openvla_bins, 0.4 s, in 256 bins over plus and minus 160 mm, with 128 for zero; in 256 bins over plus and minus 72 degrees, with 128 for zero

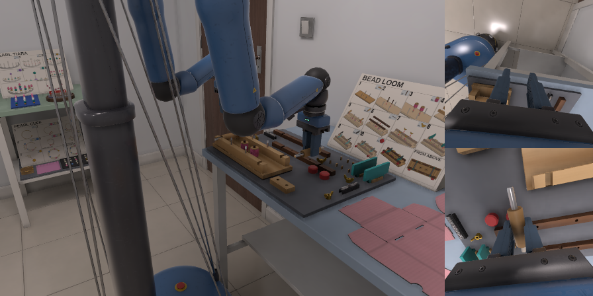R 281 8 1074, 3 92 39, -50 -33 80, 23. L 20 -160 1394, 2 92 39, 87 -21 45, 32. Base. Camera 515, -2 -92 -39

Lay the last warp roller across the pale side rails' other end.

56 127 124 128 127 127 0 128 128 128 128 128 128 88 128 128 128
